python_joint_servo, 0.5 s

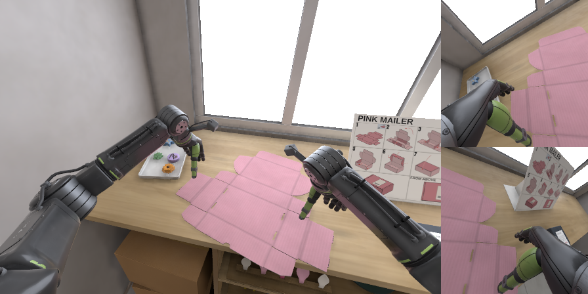R joints 65 12 -62 80 30 -106 86, 571 -67 907, -10 8 -99, 79 -59 -13, 96, tips 15 -12 123, 21 106 124, 4 106 125, -13 107 122, -28 104 102. L joints 58 46 -44 84 53 -84 42, 583 322 931, -15 -17 -97, -94 -27 19, 96, tips 15 12 123, 21 -106 124, 4 -106 125, -13 -107 122, -28 -104 102. Torso joints 409. Base. Head 23 35. Camera 106 36 1395, 76 32 -57, 39 -92 0
right.servo_j([1.139, 0.204, -1.078, 1.393, 0.527, -1.848, 1.502])
right.gripper.move(0.096)
right.move_thumb(0.015, -0.012, 0.123)
right.move_index(0.021, 0.106, 0.124)
right.move_middle(0.004, 0.106, 0.125)
right.move_ring(-0.013, 0.107, 0.122)
right.move_little(-0.028, 0.104, 0.102)
left.servo_j([1.015, 0.811, -0.762, 1.461, 0.924, -1.462, 0.735])
left.gripper.move(0.096)
left.move_thumb(0.015, 0.012, 0.123)
left.move_index(0.021, -0.106, 0.124)
left.move_middle(0.004, -0.106, 0.125)
left.move_ring(-0.013, -0.107, 0.122)
left.move_little(-0.028, -0.104, 0.102)
torso.move(0.409)
base.move(0.000, 0.000, 0.000)
head.move(0.399, 0.607)

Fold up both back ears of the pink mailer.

right.servo_j([1.140, 0.203, -1.078, 1.394, 0.528, -1.850, 1.503])
left.servo_j([1.155, 0.708, -1.006, 1.292, 0.826, -1.383, 0.808])
